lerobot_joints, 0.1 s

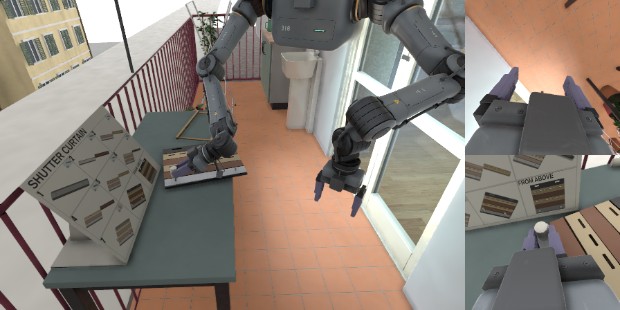R joints 46 14 -91 60 20 -89 104, 602 -200 61, 55 -67 -50, -78 -63 0, 26. L joints 48 48 -60 85 -84 -26 118, 470 331 98, 0 0 -100, 0 -100 0, 94. Torso joints 549. Base. Camera 1091 464 639, -65 -53 -54, -62 79 -3
{"right_j1.pos": 46.1, "right_j2.pos": 14.0, "right_j3.pos": -91.3, "right_j4.pos": 60.4, "right_j5.pos": 19.9, "right_j6.pos": -88.6, "right_j7.pos": 103.8, "right_grip.pos": 27, "left_j1.pos": 47.6, "left_j2.pos": 48.3, "left_j3.pos": -59.7, "left_j4.pos": 85.4, "left_j5.pos": -83.8, "left_j6.pos": -26.3, "left_j7.pos": 118.3, "left_grip.pos": 100, "t1.pos": 549.3, "forward.pos": 0.0, "left.pos": 0.0, "turn_left.pos": 0.0}

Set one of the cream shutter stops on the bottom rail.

{"right_j1.pos": 45.5, "right_j2.pos": 13.3, "right_j3.pos": -91.0, "right_j4.pos": 58.8, "right_j5.pos": 19.9, "right_j6.pos": -87.5, "right_j7.pos": 104.0, "right_grip.pos": 0, "left_j1.pos": 47.6, "left_j2.pos": 48.2, "left_j3.pos": -59.7, "left_j4.pos": 85.4, "left_j5.pos": -83.7, "left_j6.pos": -26.3, "left_j7.pos": 118.3, "left_grip.pos": 100, "t1.pos": 549.4, "forward.pos": -0.1, "left.pos": 0.1, "turn_left.pos": 0.0}
